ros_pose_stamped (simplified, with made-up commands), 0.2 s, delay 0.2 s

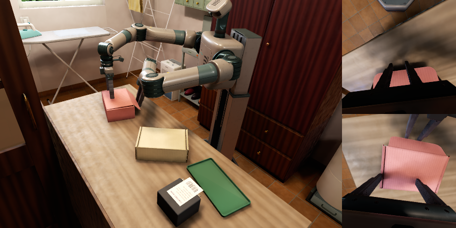R 700 -5 98, -1 8 -100, -15 98 8, 121. L 535 11 23, 29 5 -96, -15 99 0, 44. Base. Camera 634 1255 767, -21 -81 -55, -98 21 6
right_pose: {position: {x: 0.6996, y: -0.0049, z: 0.0975}, orientation: {x: 0.077, y: -0.996, z: -0.042, w: 0.003}}
right_gripper: {position: 0.1215}
left_pose: {position: {x: 0.5345, y: 0.0111, z: 0.0227}, orientation: {x: -0.076, y: 0.986, z: 0.012, w: 0.148}}
left_gripper: {position: 0.0437}
base: {forward: 0.0000, left: 0.0000, turn_left: 0.000}

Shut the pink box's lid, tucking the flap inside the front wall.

right_pose: {position: {x: 0.6996, y: -0.0124, z: 0.1011}, orientation: {x: 0.076, y: -0.977, z: -0.199, w: 0.014}}
right_gripper: {position: 0.1216}
left_pose: {position: {x: 0.5588, y: 0.0145, z: 0.0890}, orientation: {x: -0.075, y: 0.973, z: 0.019, w: 0.220}}
base: {forward: 0.0002, left: 0.0001, turn_left: 0.000}
